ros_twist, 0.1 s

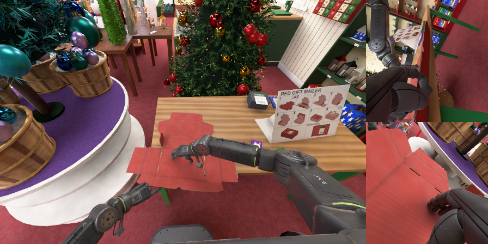R 454 -15 13, 2 3 -100, 30 95 3, 81, tips 13 -9 102, 18 89 104, 3 89 105, -10 90 102, -24 87 86. L 312 144 23, 54 -7 -84, -26 93 -24, 0, tips 27 -66 79, 24 -92 102, 4 -34 54, -9 -32 49, -19 -32 46. Base. Head -3 49. Camera 127 -3 687, 66 -3 -75, -5 -100 0

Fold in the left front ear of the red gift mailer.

right_twist: {linear: {x: 0.000, y: 0.000, z: 0.000}, angular: {x: 0.00, y: 0.00, z: 0.00}}
right_gripper: {position: 0.070}
right_thumb: {thumb_x: 0.000, thumb_y: 0.000, thumb_z: 0.000}
right_index: {index_x: 0.000, index_y: 0.000, index_z: 0.000}
right_middle: {middle_x: 0.000, middle_y: 0.000, middle_z: 0.000}
right_ring: {ring_x: 0.000, ring_y: 0.000, ring_z: 0.000}
right_little: {little_x: 0.000, little_y: 0.000, little_z: 0.000}
left_twist: {linear: {x: 0.119, y: -0.047, z: 0.048}, angular: {x: -0.21, y: -0.05, z: 0.07}}
left_gripper: {position: 0.000}
left_thumb: {thumb_x: 0.000, thumb_y: 0.000, thumb_z: 0.000}
left_index: {index_x: 0.000, index_y: 0.000, index_z: 0.000}
left_middle: {middle_x: 0.000, middle_y: 0.000, middle_z: 0.000}
left_ring: {ring_x: 0.000, ring_y: 0.000, ring_z: 0.000}
left_little: {little_x: 0.000, little_y: 0.000, little_z: 0.000}
cmd_vel: {linear: {x: 0.000, y: 0.000}, angular: {z: 0.00}}
head: {pan: 0.00, tilt: 0.00}
